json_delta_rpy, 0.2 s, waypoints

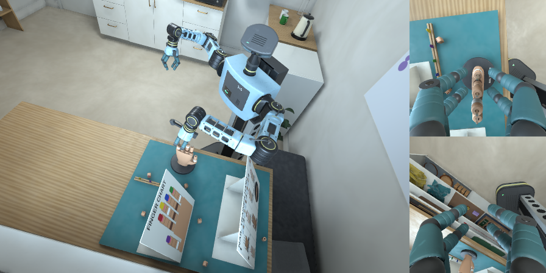R 283 -442 227, 17 13 -98, -98 15 -15, 31, tips 19 -24 131, 19 24 131, -19 23 131, -19 -24 131. L 498 97 202, 16 -18 -97, -79 -61 -2, 31, tips 19 24 131, 19 -23 131, -19 -24 131, -19 24 131. Base. Camera 831 595 1051, -43 -44 -79, -83 54 15

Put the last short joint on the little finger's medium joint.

{"right": {"position": {"x": 0.2, "y": -0.1, "z": -0.1}, "rotation": {"roll": 0.0, "pitch": -0.1, "yaw": 0.0}, "thumb": {"thumb_x": 0.0, "thumb_y": -0.7, "thumb_z": 0.0}, "index": {"index_x": 0.0, "index_y": 0.2, "index_z": 0.0}, "middle": {"middle_x": 0.0, "middle_y": 0.3, "middle_z": 0.1}, "ring": {"ring_x": 0.0, "ring_y": -0.1, "ring_z": -0.1}}, "left": {"position": {"x": 0.7, "y": -0.1, "z": 4.5}, "thumb": {"thumb_x": 0.0, "thumb_y": 0.3, "thumb_z": 0.1}, "index": {"index_x": 0.0, "index_y": -0.7, "index_z": 0.1}, "middle": {"middle_x": 0.0, "middle_y": -0.4, "middle_z": -0.2}, "ring": {"ring_x": 0.0, "ring_y": -0.2, "ring_z": -0.5}}}
